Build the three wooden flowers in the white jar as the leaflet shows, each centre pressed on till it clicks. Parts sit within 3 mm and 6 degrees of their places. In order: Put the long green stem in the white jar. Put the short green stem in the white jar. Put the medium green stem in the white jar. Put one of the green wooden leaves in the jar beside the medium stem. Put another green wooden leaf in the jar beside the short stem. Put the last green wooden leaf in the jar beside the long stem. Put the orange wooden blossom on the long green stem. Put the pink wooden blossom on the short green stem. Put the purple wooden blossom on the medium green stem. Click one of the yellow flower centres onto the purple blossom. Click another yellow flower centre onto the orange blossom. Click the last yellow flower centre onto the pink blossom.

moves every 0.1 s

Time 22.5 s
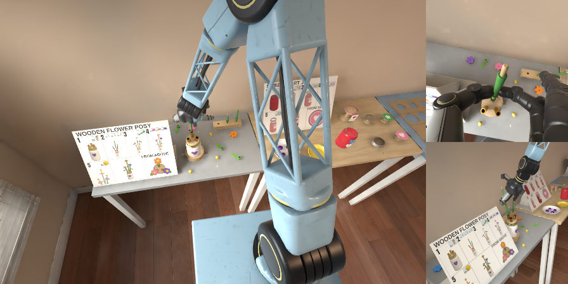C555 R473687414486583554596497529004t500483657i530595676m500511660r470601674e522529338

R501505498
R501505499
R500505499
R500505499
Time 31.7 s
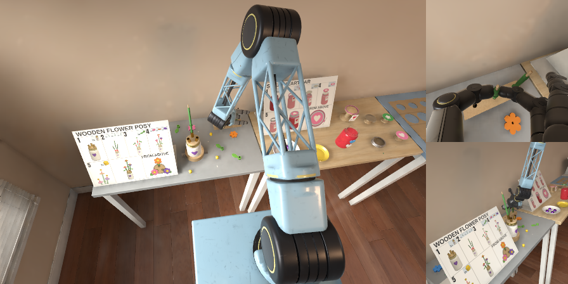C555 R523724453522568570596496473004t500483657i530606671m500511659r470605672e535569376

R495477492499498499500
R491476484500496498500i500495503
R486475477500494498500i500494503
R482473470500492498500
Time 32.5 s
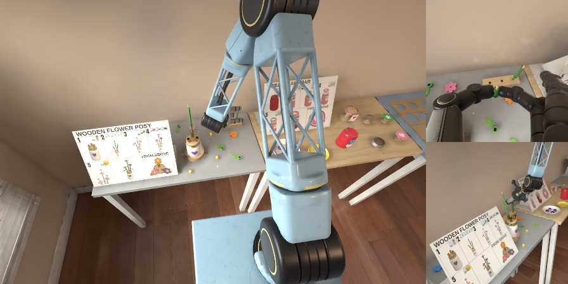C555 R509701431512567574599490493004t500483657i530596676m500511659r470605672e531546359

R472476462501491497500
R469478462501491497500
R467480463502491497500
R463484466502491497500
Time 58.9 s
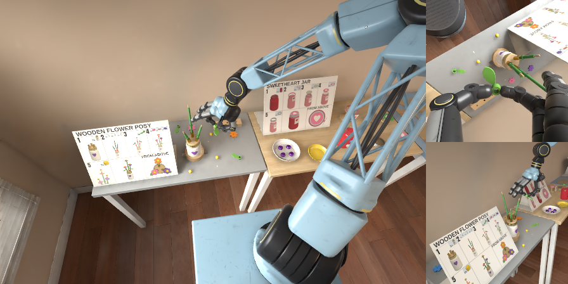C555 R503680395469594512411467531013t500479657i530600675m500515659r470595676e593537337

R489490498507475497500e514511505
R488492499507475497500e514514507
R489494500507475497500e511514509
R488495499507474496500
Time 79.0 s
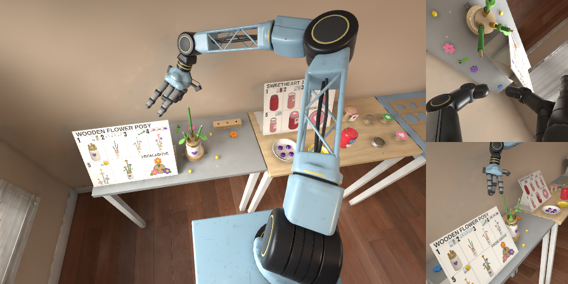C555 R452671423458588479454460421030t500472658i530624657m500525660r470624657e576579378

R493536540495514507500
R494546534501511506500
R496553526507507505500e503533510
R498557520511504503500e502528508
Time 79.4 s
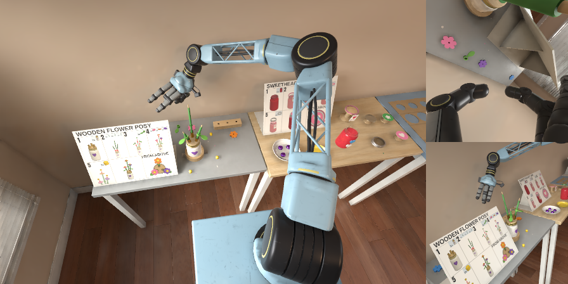C555 R449689438447584485446454430030t500472658i530624657m500525660r470624657e575595384

R498559514514502502500
R497560510516500501500
R498559508517499500500
R499557507518498499500
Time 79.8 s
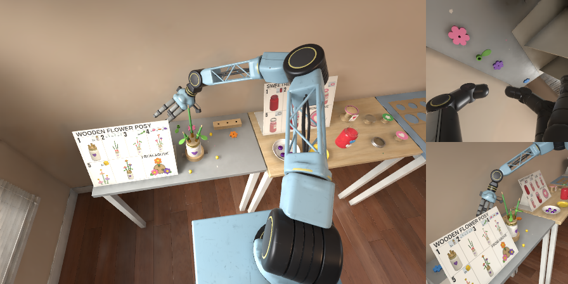C555 R448715444446584503446468422030t500472658i530624657m500525660r470624657e572604387

R499553506517498498500
R498547505515498498500
R499538505513498498500
R500530504511498498500
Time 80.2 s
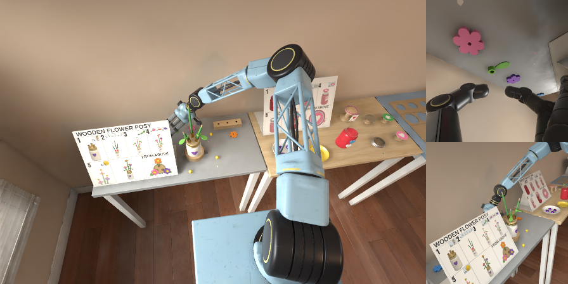C555 R448733448447583518448485416030t500472658i530624657m500525660r470624657e561604389

R499520502508499499500
R499511501504499499500
R500504500
hold
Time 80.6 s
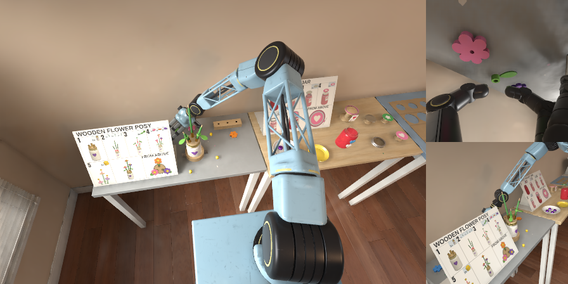C555 R447741449448582524449493414030t500472658i530624657m500525660r470624657e552602389

R500500500501500500500
hold
hold
R500503500
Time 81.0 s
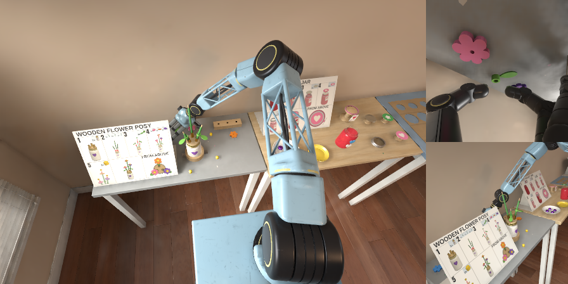C555 R447741449448582525449494414030t500472658i530624657m500525660r470624657e551601389

R499505500
R499509500
R500510501
R500508501
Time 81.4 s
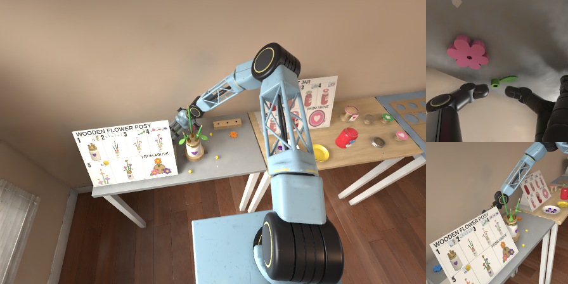C555 R447744449448582525449494414030t500472658i530624657m500525660r470624657e550604390

R500505501
R500503500
hold
hold
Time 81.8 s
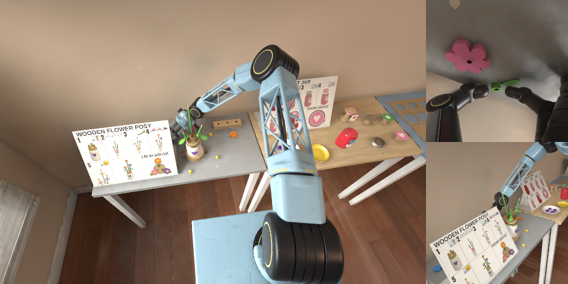C555 R447746449448582525449493414030t500472658i530625657m500525660r470624657e550605390

Rt500502500m500499501
Rt500505500m500495501
Rm500495500
Rt500504500m500494500
Rt500503500m500494500
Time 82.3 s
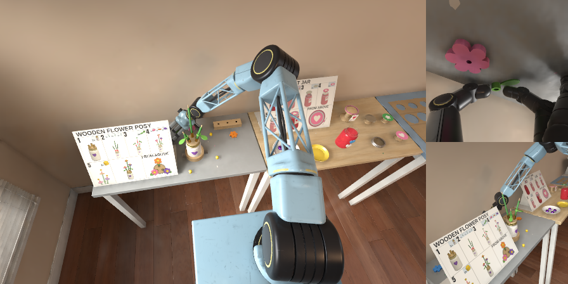C555 R447746449448582525449493414021t500476658i530625657m500521660r470624657e550605390

Rt500503500m500495500
Rt500503500m500495500
Rt500504500m500494500
Rt500504500
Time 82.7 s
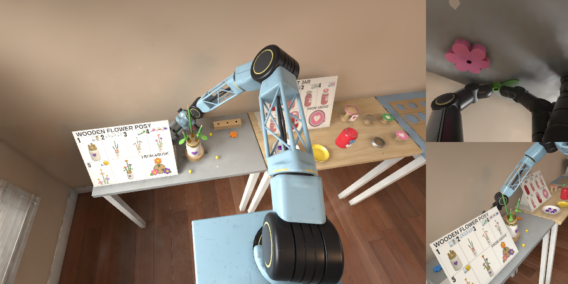C555 R447745449448582525449493414012t500479659i530625657m500515661r470624657e550605390

Rt500501498i500499501m500498498
Rt500502497i500495504m500495496r500495504
Ri500493506r500493506
R500500500t500504499i500493506m500494498r500492506
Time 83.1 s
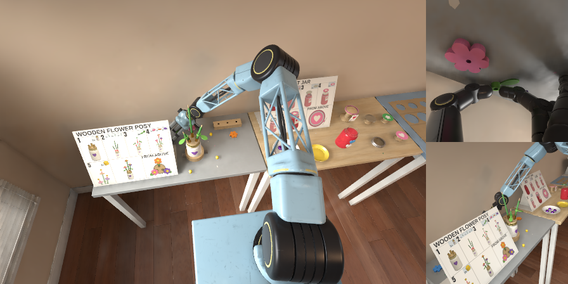C555 R447745449448582524449493414011t500480657i530622659m500514659r470620661e550605390

R500498500i500492506m500495499r500493506
R501495501499501500500t500504499i500492506m500495498r500492506
R501489501497503500500t500505498i500492506m500493497r500492505
R500482500494505500500i500492505r500492505
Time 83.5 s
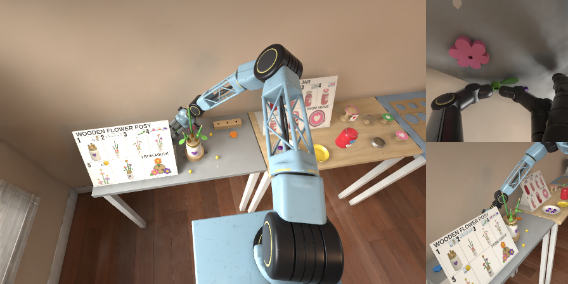C555 R447742449448582523447490416010t500480658i530614665m500514660r470610668e552604390

R499476498488509498500t500503499i500492505m500495498r500492505
R501473497484514497500i500492505r500494504
R500471496482517496500t500503498m500494497
R499469494481519494500t500504498i500495503r500496502
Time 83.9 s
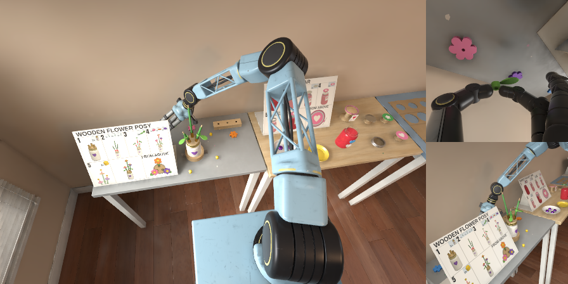C555 R447730447456589513429475434010t500480658i530605671m500513661r470603672e554599389

R498468492482521492500i500493504m500493496r500495502
R498467490484522490500t500505498i500493504m500492496r500495502e474468490
R498467489486522489500t500505497i500493504m500491495r500495502
R500467489487522488500
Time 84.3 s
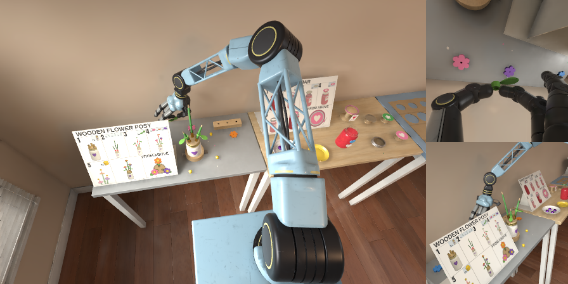C555 R447718443470595505411474463010t500480658i530599674m500513661r470598674e544585385

R500467489489523487500i500496502r500497502
R500467488490523487500
R502467488491523486500
R504467489492523485500
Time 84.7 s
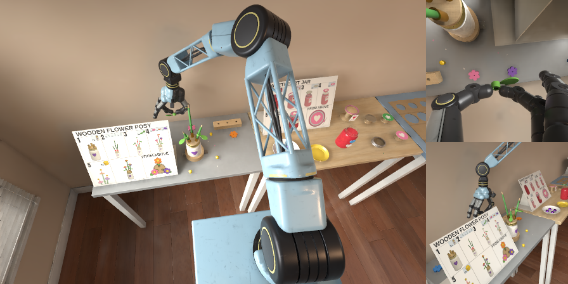C555 R449703437491600496400491504010t500480658i530595676m500513661r470595676e531573378

R503468489493524485500
R504469489495524485500
R505470489496523484500
R506471489497523484500
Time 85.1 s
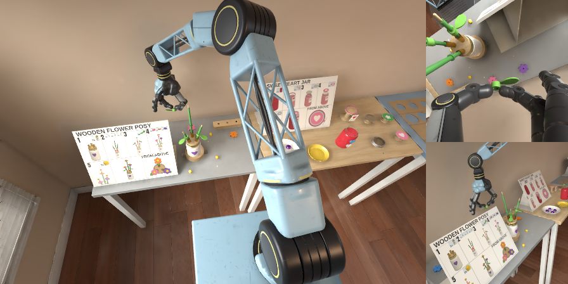C555 R451689432510599489409514538010t500480658i530595676m500513661r470595676e518565371

R507473490499524484500
R509474491500524484500
R510475491501523483500e479498491
R510478492502523483500
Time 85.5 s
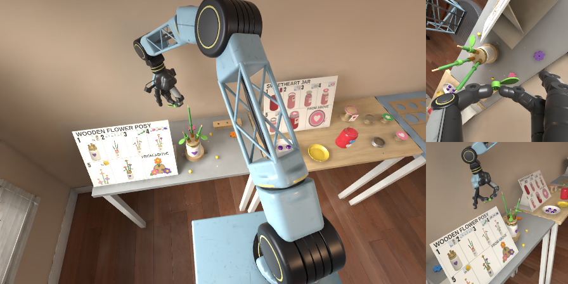C555 R456678428528595483433532567010t500480658i530595676m500513661r470595676e509561366

R510480493504523483500
R512480493505522483500
R513481492506522484500
R515484493507522484500
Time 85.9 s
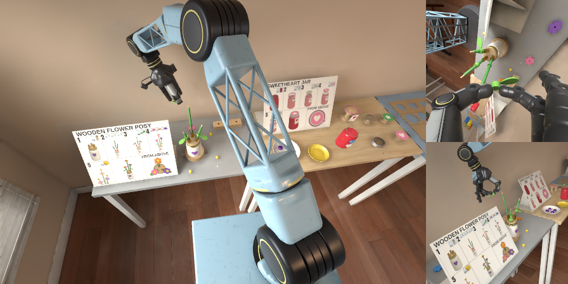C555 R461670424542588478468537587010t500480658i530595676m500513661r470595676e501560361

R515486494508521483500
R515488494509521483500
R515491493510520483500
R515494493510517485500
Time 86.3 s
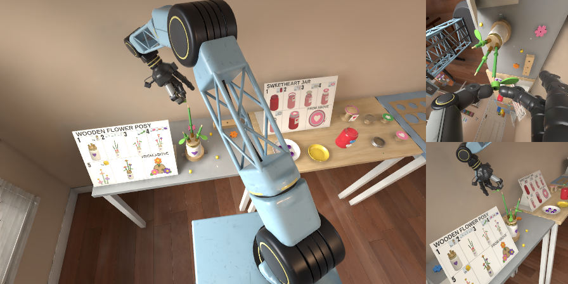C555 R468665421555579474506527596010t500480658i530595676m500513661r470595676e495560358

R512497494508513488500
R509500495506510491500
R505502497503505494500
R502503498501502497500
